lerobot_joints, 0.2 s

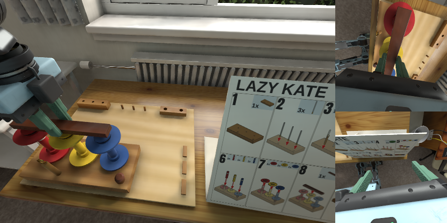R joints 49 115 28 110 -49 115 -147, 320 -418 343, 0 0 -100, 0 -100 0, 110. L joints 153 50 -96 119 112 -94 150, 439 213 175, 0 0 -100, 99 -16 0, 26. Torso joints 249. Base. Head -3 46. Camera 241 -4 409, 69 -3 -72, -5 -100 0
{"right_j1.pos": 49.3, "right_j2.pos": 115.2, "right_j3.pos": 27.9, "right_j4.pos": 110.1, "right_j5.pos": -48.6, "right_j6.pos": 115.3, "right_j7.pos": -146.6, "right_grip.pos": 100, "left_j1.pos": 153.2, "left_j2.pos": 50.2, "left_j3.pos": -96.0, "left_j4.pos": 119.3, "left_j5.pos": 111.8, "left_j6.pos": -94.2, "left_j7.pos": 149.9, "left_grip.pos": 23, "t1.pos": 248.6, "forward.pos": 0.0, "left.pos": 0.0, "turn_left.pos": 0.0, "pan.pos": -2.8, "tilt.pos": 46.2}

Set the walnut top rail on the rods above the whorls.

{"right_j1.pos": 49.2, "right_j2.pos": 115.2, "right_j3.pos": 27.9, "right_j4.pos": 110.1, "right_j5.pos": -48.6, "right_j6.pos": 115.3, "right_j7.pos": -146.6, "right_grip.pos": 100, "left_j1.pos": 153.1, "left_j2.pos": 50.0, "left_j3.pos": -96.2, "left_j4.pos": 119.4, "left_j5.pos": 111.5, "left_j6.pos": -94.3, "left_j7.pos": 150.2, "left_grip.pos": 40, "t1.pos": 248.5, "forward.pos": 0.0, "left.pos": 0.1, "turn_left.pos": 0.0, "pan.pos": -2.8, "tilt.pos": 46.2}
